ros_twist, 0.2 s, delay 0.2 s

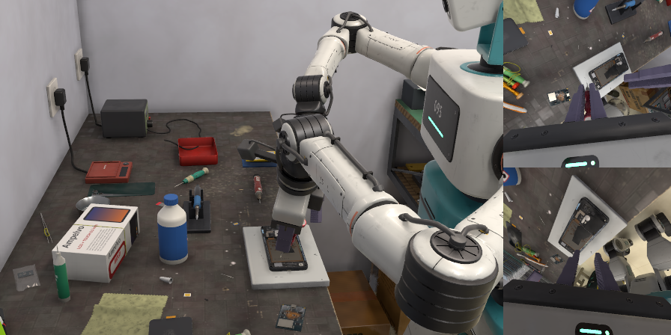R 357 -67 81, 1 50 -87, -79 -53 -31, 34. L 406 94 120, 8 -43 -90, -20 -89 41, 11. Base. Camera 432 973 646, 3 -91 -41, -100 -4 1

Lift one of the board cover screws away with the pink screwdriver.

right_twist: {linear: {x: 0.049, y: 0.059, z: -0.036}, angular: {x: -0.92, y: 0.12, z: -0.57}}
right_gripper: {position: 0.034}
left_twist: {linear: {x: -0.016, y: 0.077, z: 0.013}, angular: {x: -0.18, y: -0.16, z: -0.25}}
left_gripper: {position: 0.000}
cmd_vel: {linear: {x: 0.000, y: 0.000}, angular: {z: 0.00}}
